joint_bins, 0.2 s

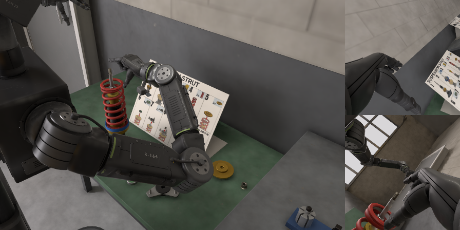R joints 55 27 -55 111 124 -45 -47, 367 98 367, -26 74 -62, -12 62 78, 59, tips 13 -11 103, 13 87 105, 5 36 63, -8 33 56, -18 33 53. L joints 126 107 -95 101 133 -65 -34, 401 451 461, 41 -43 -81, -71 41 -57, 81, tips 13 10 103, 18 -89 104, 3 -90 105, -11 -90 102, -24 -88 86. Torso joints 680. Base. Camera -37 -694 835, 51 63 -59, 78 -63 0

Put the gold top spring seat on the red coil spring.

132 139 127 134 123 133 139 153 128 135 128 127 117 123 128 128 128 128 128 128 128 128 125 128 128 128 128 128 128 128 255 128 128 128 128 128 128 128 128 128 128 128 128 128 128 128 128 128 128 128
